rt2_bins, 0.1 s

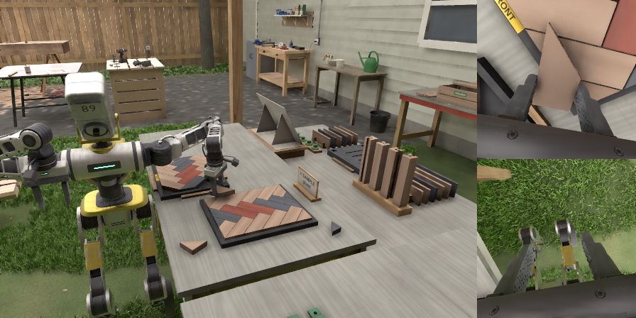R 382 -130 237, -1 0 -100, 0 -100 0, 59. L 182 427 71, -8 8 -99, 70 -70 -11, 48. Base. Camera 1353 101 749, -86 31 -41, 34 94 -1

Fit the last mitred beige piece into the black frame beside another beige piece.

0 128 128 128 128 128 128 117 128 128 128 128 128 128 167 118 128 128
